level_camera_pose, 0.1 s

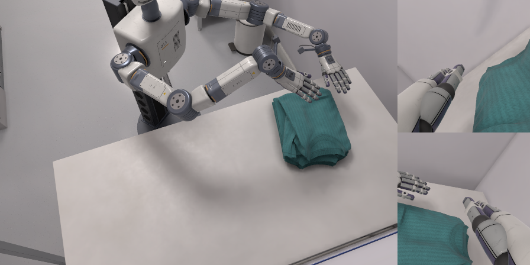R 310 990 696, 9 99 12, 96 -6 -28, 30, tips 55 104 74, 27 143 97, 5 153 102, -17 145 97, -40 123 85. L 545 1191 851, 15 90 -41, -31 44 84, 29, tips 55 -104 74, 27 -144 97, 4 -153 102, -18 -145 97, -40 -123 85. Base. Camera 1333, -3 89 46, 100 4 0
R578748424509599512596494472030t500500500i500500500m500500500r500500500l500500500 L636798463515590459469544584029t500500500i500500500m500500500r500500500l500500500 B500500500

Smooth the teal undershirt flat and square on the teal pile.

R578748424509599512596494471030i500499500m500499501r500499501 L635805464514590458471544585029t501500500l500501500
